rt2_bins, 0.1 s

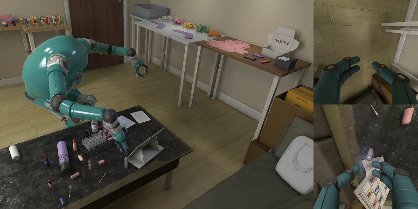R 639 -563 541, 31 2 -95, -67 71 -20, 28, tips 0 -23 146, 12 22 146, -12 22 146. L 560 414 575, 47 19 -86, 67 56 48, 27, tips 0 23 145, 12 -21 146, -12 -21 146. Base. Camera 896 -1522 1438, -9 85 -51, 99 14 6

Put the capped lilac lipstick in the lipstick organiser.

0 130 128 123 122 140 137 198 128 128 128 128 128 128 128 128 128 128 128 128 128 128 128 199 128 128 128 128 128 128 128 128 128 128 128 128
